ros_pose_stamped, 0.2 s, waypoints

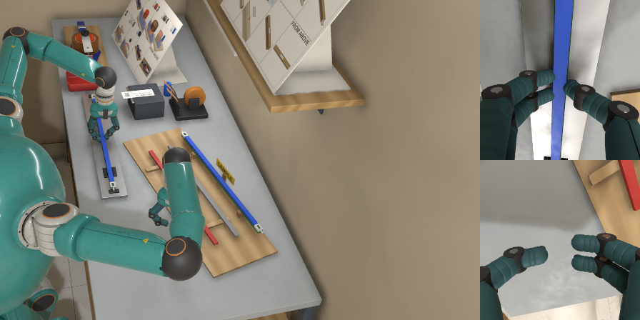R 400 -229 109, 1 -1 -100, 87 -49 1, 22, tips 0 -21 130, 12 19 131, -12 19 131. L 416 303 30, -5 2 -100, 96 -26 -5, 7, tips 0 12 144, 12 -12 146, -12 -12 146. Base. Camera -171 -1181 1310, 48 60 -64, 84 -53 13
right_pose: {position: {x: 0.4001, y: -0.2289, z: 0.1087}, orientation: {x: 0.862, y: 0.506, z: 0.000, w: 0.006}}
right_gripper: {position: 0.0223}
right_thumb: {thumb_x: 0.0000, thumb_y: -0.0205, thumb_z: 0.1298}
right_index: {index_x: 0.0115, index_y: 0.0189, index_z: 0.1306}
right_middle: {middle_x: -0.0115, middle_y: 0.0189, middle_z: 0.1305}
left_pose: {position: {x: 0.4161, y: 0.3028, z: 0.0296}, orientation: {x: -0.794, y: -0.607, z: 0.016, w: 0.022}}
left_gripper: {position: 0.0071}
left_thumb: {thumb_x: 0.0000, thumb_y: 0.0117, thumb_z: 0.1444}
left_index: {index_x: 0.0115, index_y: -0.0125, index_z: 0.1460}
left_middle: {middle_x: -0.0115, middle_y: -0.0124, middle_z: 0.1461}
base: {forward: 0.0000, left: 0.0000, turn_left: 0.000}

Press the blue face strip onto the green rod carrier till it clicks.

right_pose: {position: {x: 0.4010, y: -0.2285, z: 0.1084}, orientation: {x: 0.862, y: 0.507, z: -0.002, w: 0.002}}
right_gripper: {position: 0.0228}
right_thumb: {thumb_x: 0.0000, thumb_y: -0.0204, thumb_z: 0.1298}
right_index: {index_x: 0.0115, index_y: 0.0190, index_z: 0.1305}
right_middle: {middle_x: -0.0115, middle_y: 0.0188, middle_z: 0.1306}
left_pose: {position: {x: 0.4160, y: 0.3035, z: 0.0303}, orientation: {x: -0.795, y: -0.606, z: 0.012, w: 0.026}}
left_gripper: {position: 0.0000}
left_thumb: {thumb_x: 0.0000, thumb_y: -0.0082, thumb_z: 0.1340}
left_index: {index_x: 0.0115, index_y: 0.0045, index_z: 0.1390}
left_middle: {middle_x: -0.0115, middle_y: 0.0041, middle_z: 0.1396}
base: {forward: -0.0003, left: 0.0006, turn_left: 0.000}
